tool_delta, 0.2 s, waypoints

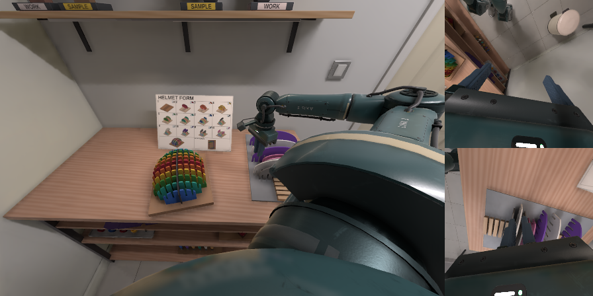R 145 415 464, 0 100 0, -43 0 90, 13. L -404 126 -147, -1 100 0, -71 0 -71, 110. Base. Head -45 41. Camera 584, 0 65 76, 100 0 0

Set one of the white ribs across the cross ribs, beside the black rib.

R466486500500500519500 L500500500 B500500500
